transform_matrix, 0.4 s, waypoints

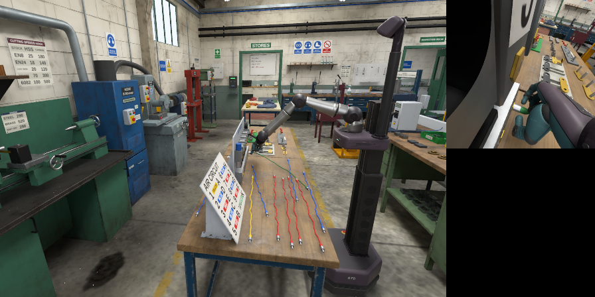R 733 -175 63, 41 -1 -91, -3 -100 0, 14, tips 16 27 107, 17 68 108, 7 44 65, -10 42 58, -22 40 52. Base. Camera 645 1697 709, 16 -94 -31, -99 -16 -2
matrix: 0.912 -0.032 0.409 0.733 -0.029 -0.999 -0.013 -0.175 0.409 0.000 -0.913 0.063; gripper: 0.014; thumb: 0.016 0.027 0.107; index: 0.017 0.068 0.108; middle: 0.007 0.044 0.065; ring: -0.010 0.042 0.058; little: -0.022 0.040 0.052
base: 0.000 0.000 0.000

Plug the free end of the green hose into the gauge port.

matrix: 0.912 0.023 0.410 0.675 0.022 -1.000 0.008 -0.162 0.410 0.001 -0.912 0.097; gripper: 0.015; thumb: 0.017 0.026 0.106; index: 0.017 0.069 0.107; middle: 0.007 0.043 0.074; ring: -0.010 0.040 0.065; little: -0.022 0.040 0.058
